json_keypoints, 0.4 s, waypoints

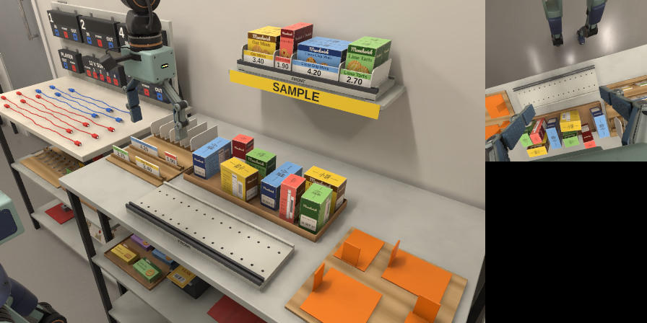R 403 -157 303, 0 0 -100, 0 100 0, 138. Base. Camera -54 -756 665, 67 53 -52, 62 -79 -1
{"arm": {"points": [402.9, -157.3, 422.9, 402.8, -236.4, 303.0, 402.8, -78.4, 302.9]}, "base": [0.0, 0.0, 0.000]}

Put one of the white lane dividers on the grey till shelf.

{"arm": {"points": [402.7, -157.5, 422.9, 402.6, -236.6, 302.9, 402.7, -78.6, 302.9]}, "base": [33.7, 48.2, 0.005]}
